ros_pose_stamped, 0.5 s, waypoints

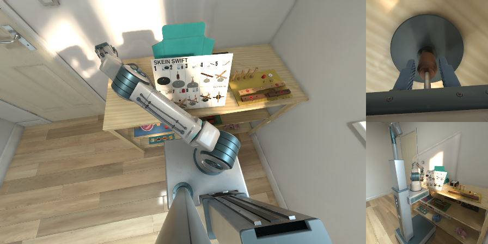R 589 451 62, 0 0 -100, 63 -77 0, 40. Base. Head -7 65. Camera -16 143 686, 41 -5 -91, -12 -99 0
pose: {position: {x: 0.5888, y: 0.4515, z: 0.0624}, orientation: {x: 0.942, y: 0.336, z: 0.002, w: 0.001}}
gripper: {position: 0.0398}
base: {forward: 0.0000, left: 0.0000, turn_left: 0.000}
head: {pan: -0.122, tilt: 1.140}

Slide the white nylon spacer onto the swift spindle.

pose: {position: {x: 0.5870, y: 0.4161, z: 0.1819}, orientation: {x: 0.939, y: 0.341, z: 0.028, w: -0.007}}
gripper: {position: 0.0448}
